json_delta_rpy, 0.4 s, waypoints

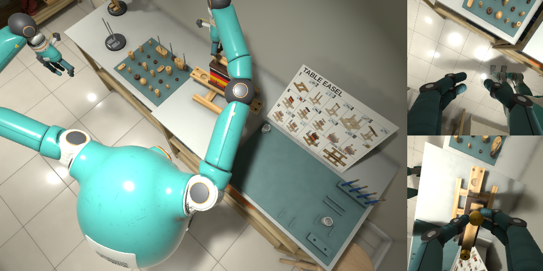R 622 -99 306, 1 0 -100, 100 0 1, 18, tips 0 -18 145, 12 18 147, -12 17 146. L 341 441 302, 0 0 -100, 0 -100 0, 30, tips 0 25 146, 12 -23 147, -12 -23 147. Base. Camera -25 -278 1102, 33 13 -93, 32 -95 -2

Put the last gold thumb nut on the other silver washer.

{"right": {"position": {"x": -1.0, "y": -1.2, "z": -11.9}, "rotation": {"roll": -1.3, "pitch": 0.6, "yaw": 0.0}, "grip": 0.03, "thumb": {"thumb_x": 0.0, "thumb_y": 3.3, "thumb_z": -1.0}, "index": {"index_x": 0.0, "index_y": -5.0, "index_z": -1.1}, "middle": {"middle_x": 0.0, "middle_y": -3.0, "middle_z": -0.8}}, "left": {"position": {"x": -0.9, "y": 0.2, "z": -0.4}, "rotation": {"roll": -0.5, "pitch": -0.3, "yaw": 0.1}, "thumb": {"thumb_x": 0.0, "thumb_y": 0.6, "thumb_z": 0.4}, "index": {"index_x": 0.0, "index_y": 0.2, "index_z": 0.1}, "middle": {"middle_x": 0.0, "middle_y": 0.2, "middle_z": 0.1}}, "base": {"forward": -0.3, "left": 0.2, "turn_left": 0.0}}
